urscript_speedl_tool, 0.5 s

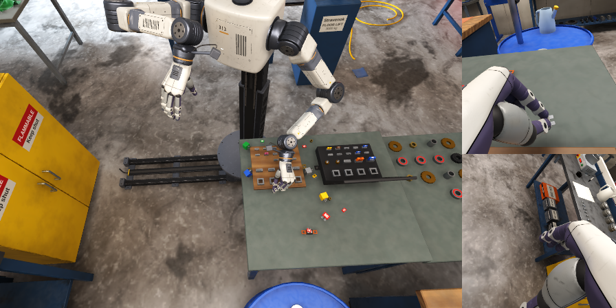R -178 639 569, 0 100 0, -46 0 -89, 96, tips 15 -12 123, 21 106 124, 4 106 125, -13 107 122, -28 104 102. L 162 1088 443, -40 83 -39, -37 24 90, 0, tips 14 -38 125, 17 -52 126, 6 -44 65, -10 -42 58, -22 -41 53. Base. Camera 2019, -3 86 50, 100 4 0

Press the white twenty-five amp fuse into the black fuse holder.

speedl(in_tool([0.000, 0.000, 0.000, 0.00, 0.00, 0.00]), a=5) # right
rq_move(0) # right
set_thumb([0.000, 0.000, 0.000]) # right
set_index([0.000, 0.000, 0.000]) # right
set_middle([0.000, 0.000, 0.000]) # right
set_ring([0.000, 0.000, 0.000]) # right
set_little([0.000, 0.000, 0.000]) # right
speedl(in_tool([0.032, 0.071, -0.031, 0.27, -0.19, 0.90]), a=5) # left
rq_move(255) # left
set_thumb([-0.001, 0.000, 0.000]) # left
set_index([0.000, 0.000, 0.000]) # left
set_middle([0.000, 0.000, 0.000]) # left
set_ring([0.000, 0.000, 0.000]) # left
set_little([0.000, 0.000, 0.000]) # left
set_base([0.000, 0.000, 0.000])
